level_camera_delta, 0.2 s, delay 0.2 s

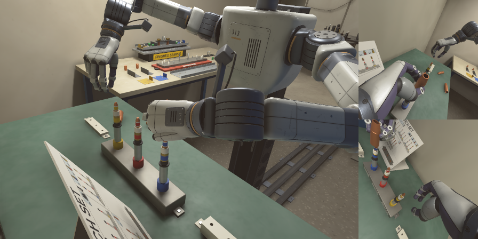R -195 270 676, 0 100 0, -32 0 -95, 22, tips 15 28 124, 24 65 126, 6 65 125, -9 40 66, -21 39 59. L -8 256 478, -1 57 82, 100 1 1, 20, tips 16 -31 124, 24 -66 125, 8 -65 125, -10 -42 56, -22 -42 51. Base. Camera 502, 3 48 88, 100 -7 0

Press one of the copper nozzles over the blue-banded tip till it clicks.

R500500501500500500499t500499499i500500500m500500500r500500500l500500500 L499501489510499500485t504462481i497519493m497521490r500501500l501500500 B500500500
